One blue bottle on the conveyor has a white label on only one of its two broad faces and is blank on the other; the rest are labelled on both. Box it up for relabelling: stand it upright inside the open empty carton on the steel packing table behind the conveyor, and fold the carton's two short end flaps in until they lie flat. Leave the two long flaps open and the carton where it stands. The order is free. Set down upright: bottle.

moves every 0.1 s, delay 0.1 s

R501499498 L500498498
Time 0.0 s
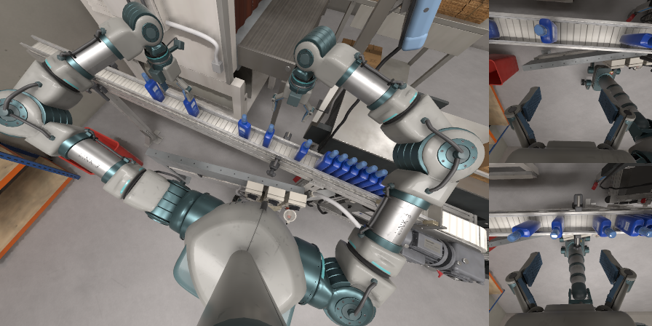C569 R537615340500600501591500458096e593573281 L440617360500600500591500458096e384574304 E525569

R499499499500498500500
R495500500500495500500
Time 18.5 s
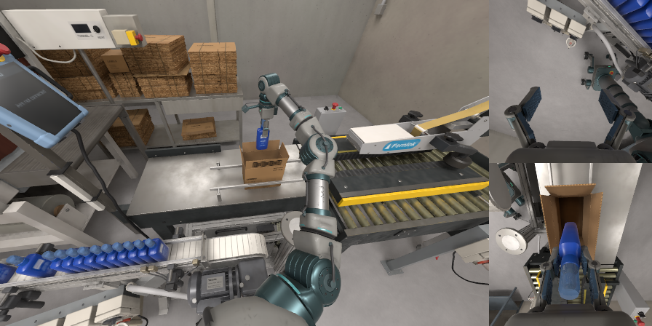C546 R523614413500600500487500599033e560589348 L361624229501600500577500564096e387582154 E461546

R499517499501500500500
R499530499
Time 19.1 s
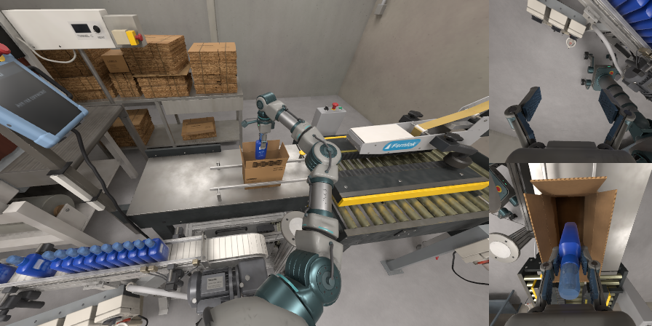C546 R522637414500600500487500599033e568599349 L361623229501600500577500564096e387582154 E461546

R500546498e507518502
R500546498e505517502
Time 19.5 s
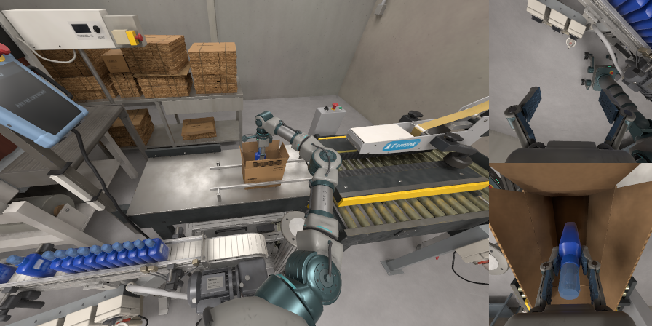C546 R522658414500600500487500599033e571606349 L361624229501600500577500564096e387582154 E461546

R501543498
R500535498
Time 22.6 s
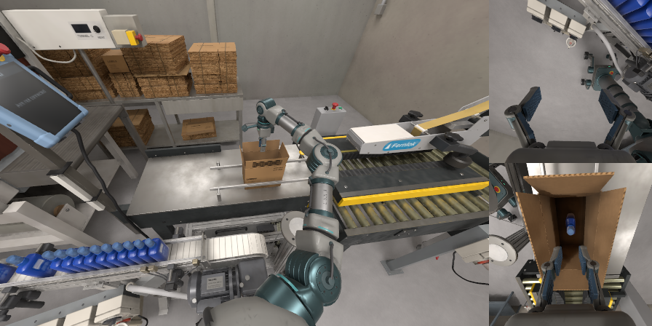C546 R522636414500600500487500599030e568598349 L361623229501600500577500564096e387582154 E461546

hold
hold
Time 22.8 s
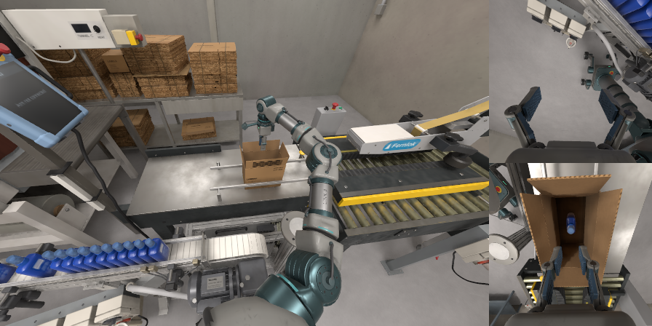C546 R523636414500600500487500599030e568598349 L361623229501600500577500564096e387582154 E461546

hold
hold
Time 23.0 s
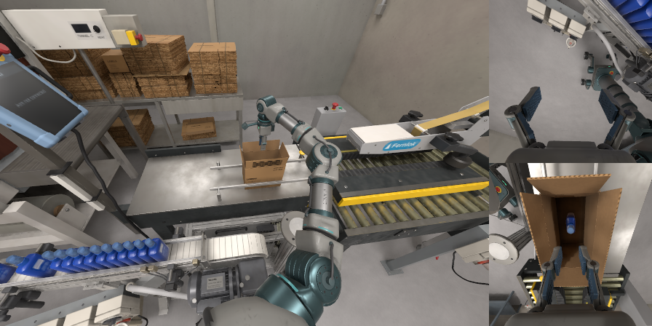C546 R522636414500600500487500599030e568598349 L361623229501600500577500564096e387582154 E461546

R500499498
R499499498
hold
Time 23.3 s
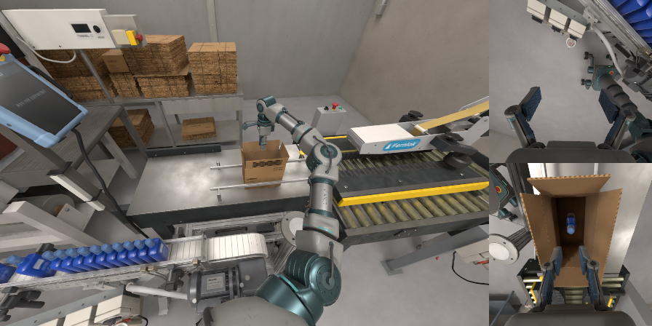C546 R522636414500600500487500599030e568598349 L361623229501600500577500564096e387582154 E461546

hold
R500498498
hold
R499498498500500500488
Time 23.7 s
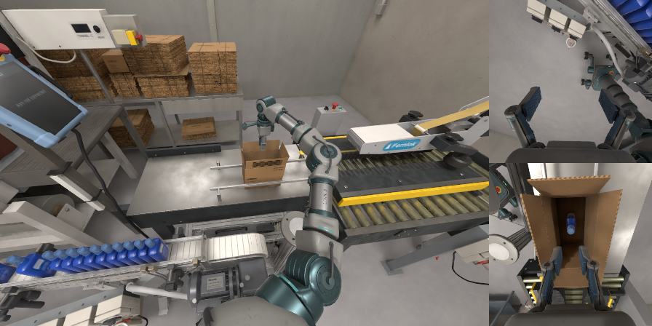C546 R522636413500600500487500599030e568598349 L361623229501600500577500564096e387582154 E461546

R491498498
R480499497500500500473
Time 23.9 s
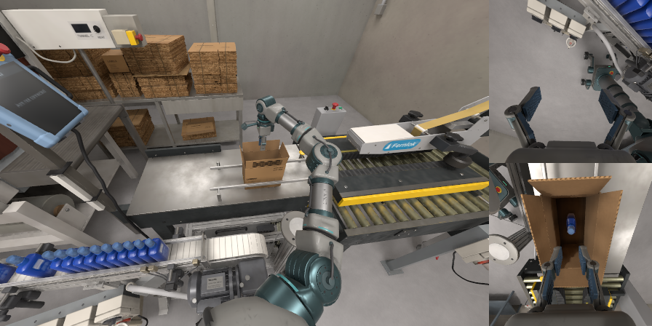C546 R521636413500600500487500599021e566598349 L361623229501600500577500564096e387582154 E461546

R465499495
R453498493
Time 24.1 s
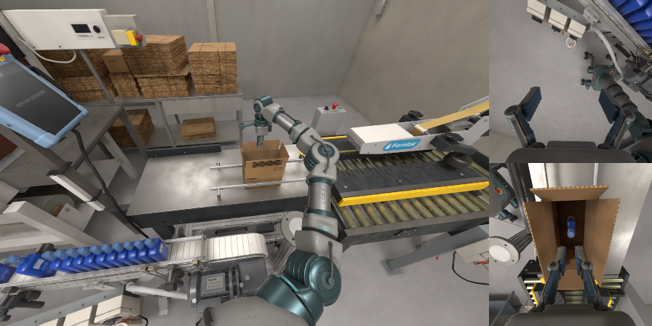C546 R516636413500600500487500599002e562598350 L361623229500600500577500564096e387582154 E461546

R446497492
R447500491e459494504
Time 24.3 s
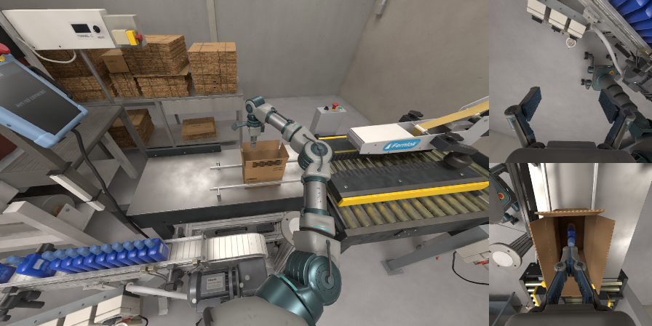C546 R505636411500600500487500599000e554597352 L361623229500600500577500564096e387582154 E461546

R456507492
R470514495
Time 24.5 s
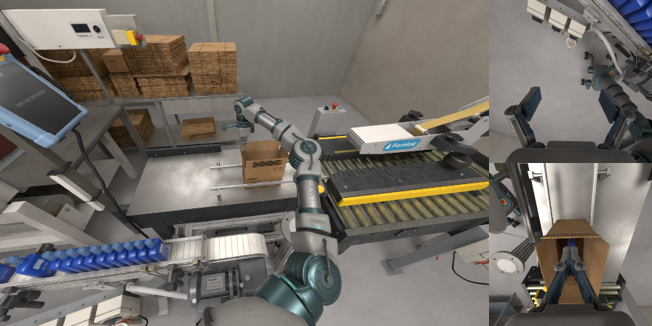C546 R494636410500600500487500599000e547596352 L361623229501600500577500564096e387582154 E461546

R489520497
R507522500
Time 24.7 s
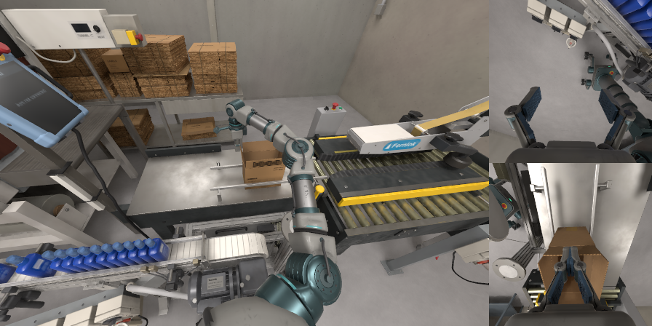C546 R488640409500600500487500599000e546597353 L361623229501600500577500564096e388582154 E461546

R522517502
R528509503
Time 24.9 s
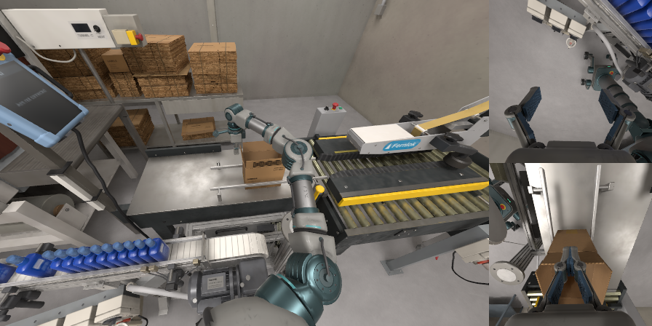C546 R491645409500600500487500599000e550600353 L361623229501600500577499564096e388582154 E461546

R530506503
R528507502
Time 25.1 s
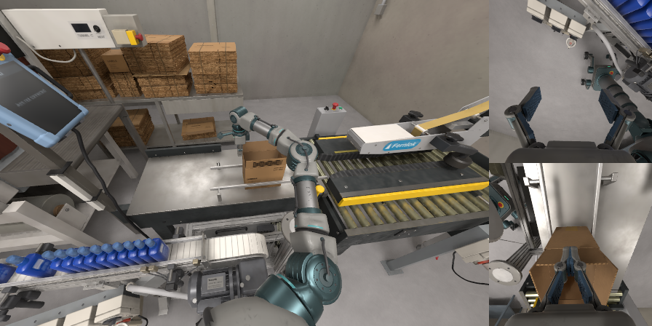C546 R496647410500600500487500599000e554601353 L361623229501600500577499564096e388582154 E461546

R524512502
R519517501e512506499
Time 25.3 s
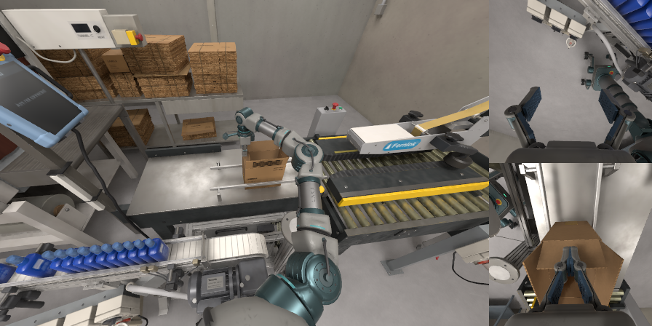C546 R502649411500600500487500599000e558602353 L361623229501600500577499564096e387582154 E461546

R513517501
R508514500
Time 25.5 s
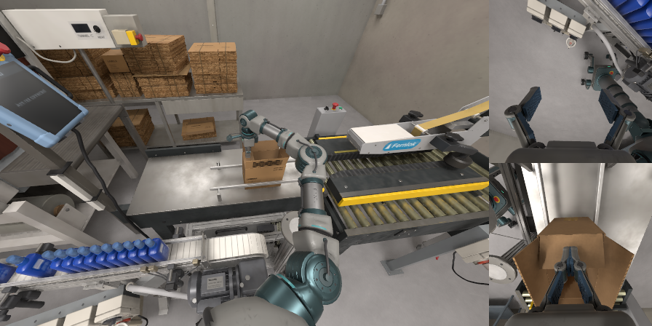C546 R505654411500600500487500599000e561604352 L361624229501600500577500564096e387582154 E461546

R504511499
R502507499
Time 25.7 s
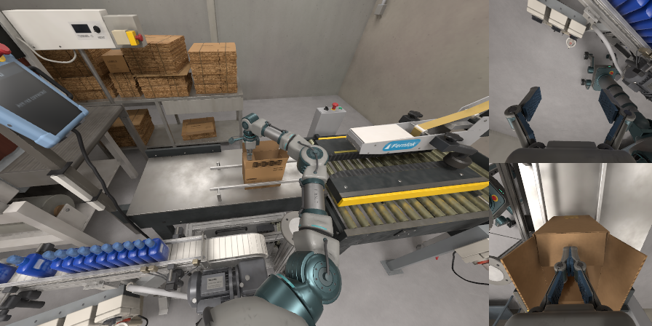C546 R507657412500600500487500599000e561605352 L361624229501600500577500564096e387582154 E461546

hold
R502500499
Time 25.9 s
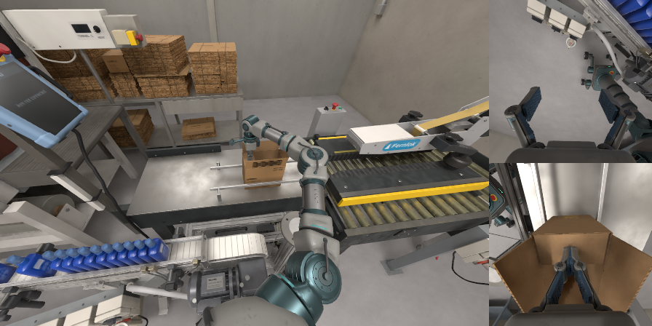C546 R507658412500600500487500599000e562605353 L361624229501600500577500564096e387582155 E461546

R503493500
R508484500
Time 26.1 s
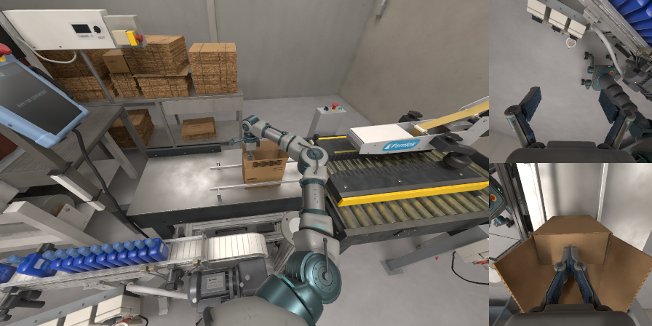C546 R507657412500600500487500599000e562605353 L361624229501600500577500564096e387582155 E461546

R522475502
R537471503
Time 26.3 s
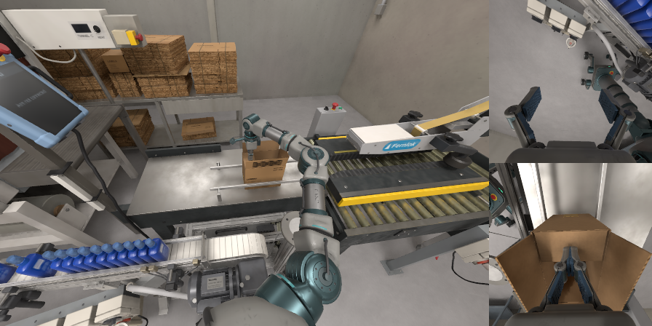C546 R509654412500600500487500599000e564604351 L361624229501600500577500564096e387582154 E461546

R546472504
R549476505e519494492
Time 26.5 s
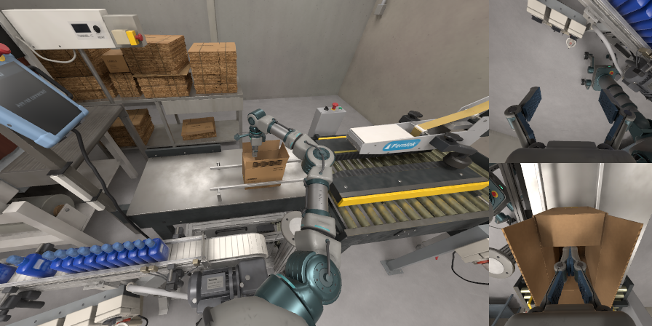C546 R518647413500600500487500599000e569603350 L361624229501600500577500564096e387582154 E461546

R549478506
R549479506
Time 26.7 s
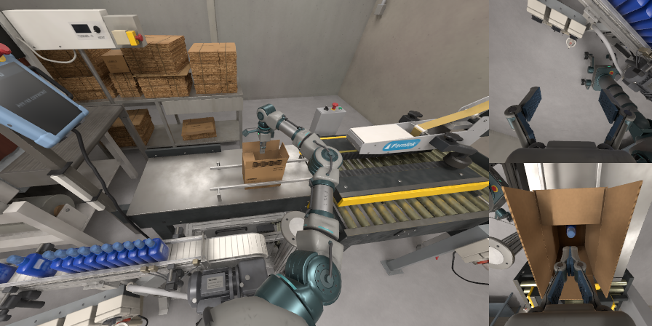C546 R528643414499600500487500599000e574602348 L361623229501600500577500564096e387582154 E461546

R551482506
R552486506
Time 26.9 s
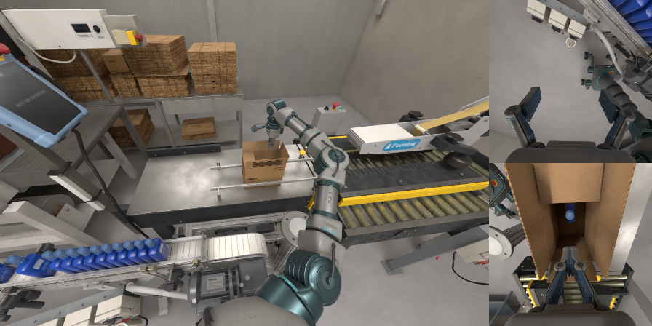C546 R539638416499600500487500599000e577602346 L361623229501600500577500564096e387582154 E461546

R553491506
R550497505
